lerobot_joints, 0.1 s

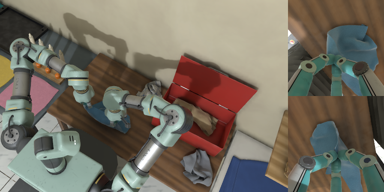R joints 130 15 -112 124 134 -75 -12, 361 -29 137, 10 0 -100, -63 77 -6, 3, tips 0 -6 147, 9 7 147, -9 6 147. L joints 108 38 -87 133 -111 111 58, 362 140 138, 10 0 -100, 100 -1 10, 0, tips 0 2 148, 6 -5 148, -7 -3 144. Torso joints 238. Base. Camera -84 -304 1232, 49 18 -85, 49 -87 10
{"right_j1.pos": 130.3, "right_j2.pos": 14.9, "right_j3.pos": -112.3, "right_j4.pos": 123.6, "right_j5.pos": 134.4, "right_j6.pos": -74.7, "right_j7.pos": -12.0, "right_grip.pos": 2, "right_thumb_x.pos": 0.0, "right_thumb_y.pos": -6.0, "right_thumb_z.pos": 146.8, "right_index_x.pos": 9.2, "right_index_y.pos": 6.9, "right_index_z.pos": 146.6, "right_middle_x.pos": -9.4, "right_middle_y.pos": 5.8, "right_middle_z.pos": 146.6, "left_j1.pos": 108.3, "left_j2.pos": 38.3, "left_j3.pos": -87.0, "left_j4.pos": 132.6, "left_j5.pos": -111.5, "left_j6.pos": 111.0, "left_j7.pos": 58.1, "left_grip.pos": 0, "left_thumb_x.pos": 0.0, "left_thumb_y.pos": 2.4, "left_thumb_z.pos": 147.5, "left_index_x.pos": 6.3, "left_index_y.pos": -5.0, "left_index_z.pos": 148.0, "left_middle_x.pos": -7.4, "left_middle_y.pos": -2.8, "left_middle_z.pos": 144.0, "t1.pos": 238.3, "forward.pos": 0.0, "left.pos": 0.0, "turn_left.pos": 0.0}

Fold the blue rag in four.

{"right_j1.pos": 130.3, "right_j2.pos": 15.0, "right_j3.pos": -111.6, "right_j4.pos": 124.6, "right_j5.pos": 136.8, "right_j6.pos": -74.5, "right_j7.pos": -12.0, "right_grip.pos": 20, "right_thumb_x.pos": 0.0, "right_thumb_y.pos": 19.0, "right_thumb_z.pos": 129.3, "right_index_x.pos": -19.5, "right_index_y.pos": -11.9, "right_index_z.pos": 122.0, "right_middle_x.pos": 20.9, "right_middle_y.pos": -12.1, "right_middle_z.pos": 121.5, "left_j1.pos": 107.8, "left_j2.pos": 38.4, "left_j3.pos": -85.8, "left_j4.pos": 134.1, "left_j5.pos": -109.5, "left_j6.pos": 111.4, "left_j7.pos": 59.6, "left_grip.pos": 24, "left_thumb_x.pos": 0.0, "left_thumb_y.pos": -24.2, "left_thumb_z.pos": 128.5, "left_index_x.pos": -25.8, "left_index_y.pos": 14.7, "left_index_z.pos": 119.3, "left_middle_x.pos": 18.2, "left_middle_y.pos": 10.2, "left_middle_z.pos": 123.9, "t1.pos": 238.3, "forward.pos": 0.0, "left.pos": 0.0, "turn_left.pos": 0.0}
